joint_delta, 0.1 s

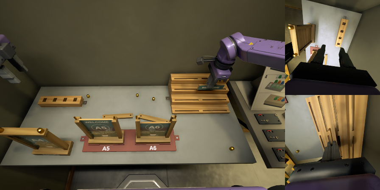R joints 126 48 38 92 91 81 -84, 541 -326 147, 0 0 -100, 100 -1 0, 5. L joints 136 73 59 96 -31 -128 -24, 472 428 302, 0 0 -100, 100 0 0, 46. Torso joints 730. Head -1 54. Camera 123 -1 655, 58 -1 -81, -2 -100 0

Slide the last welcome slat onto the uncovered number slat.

R554487514610498513604495 L500501500501499501500500
